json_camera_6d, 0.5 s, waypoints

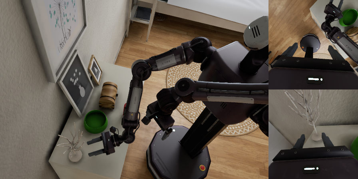R -229 307 1121, -95 29 -8, -26 -66 71, 60. L 94 157 925, -11 58 81, -53 -72 44, 110. Camera 1190, 12 -58 -81
{"right": {"position": [-0.229, 0.307, 1.121], "rotation": [-0.150, -0.694, -0.704, -0.262, -0.659, 0.705], "gripper": 0.060}, "left": {"position": [0.094, 0.157, 0.925], "rotation": [-0.840, 0.378, -0.390, -0.531, -0.722, 0.444], "gripper": 0.110}}

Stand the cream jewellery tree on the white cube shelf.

{"right": {"position": [-0.236, 0.310, 1.129], "rotation": [-0.114, -0.533, -0.838, -0.257, -0.799, 0.543], "gripper": 0.060}, "left": {"position": [0.093, 0.158, 0.926], "rotation": [-0.840, 0.378, -0.390, -0.531, -0.722, 0.444], "gripper": 0.110}}
